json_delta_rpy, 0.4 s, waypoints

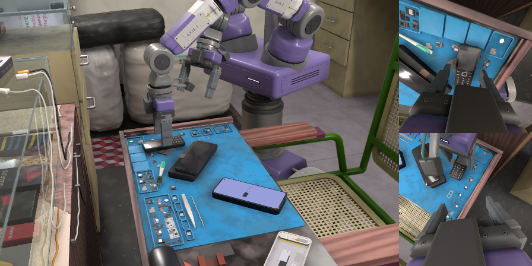R 418 105 769, 48 12 -87, 25 -97 0, 94. L 571 147 686, 2 0 -100, -34 -94 -1, 70. Camera 1161 1048 1239, -56 -69 -46, -77 64 -3

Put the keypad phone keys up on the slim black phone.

{"right": {"position": {"x": -0.1, "y": -0.2, "z": 0.1}}, "left": {"position": {"x": 0.7, "y": 0.1, "z": -18.3}, "rotation": {"roll": 0.0, "pitch": -0.1, "yaw": 0.0}}}
